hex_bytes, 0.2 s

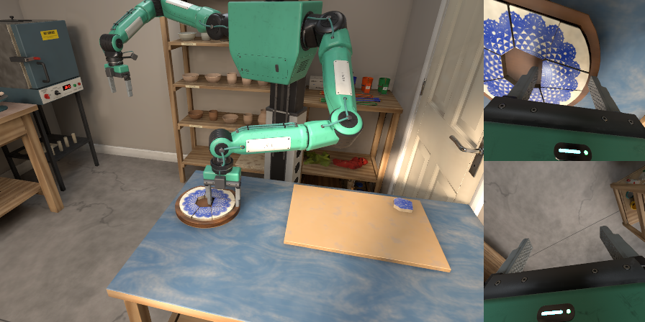R -551 372 1336, 0 100 0, 83 0 -56, 110. L -62 580 783, 0 100 0, 99 0 -14, 81. Base. Camera 611, 0 48 88, 100 1 0

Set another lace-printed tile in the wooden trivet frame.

8008008008008008000007FE806805800800800374800800800
